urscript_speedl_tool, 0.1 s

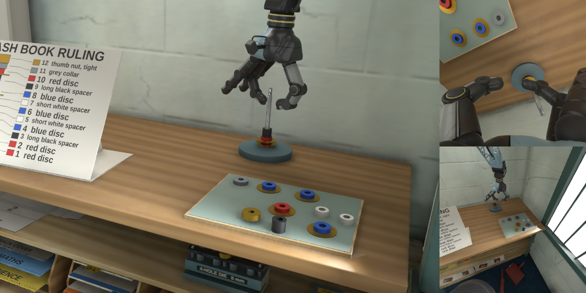R 130 225 995, -3 100 4, -67 -4 74, 33, tips 0 -29 158, 30 125 157, 0 27 160, -30 125 157. Base. Camera 385, 1 32 95, 100 -5 0

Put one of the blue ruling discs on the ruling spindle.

speedl(in_tool([0.139, -0.143, 0.118, 0.00, 0.00, 0.00]), a=5)
rq_move(200)
set_thumb([0.000, 0.000, 0.000])
set_index([0.000, 0.000, 0.000])
set_middle([0.000, 0.000, 0.000])
set_ring([0.000, 0.000, 0.000])
set_base([0.000, 0.000, 0.00])
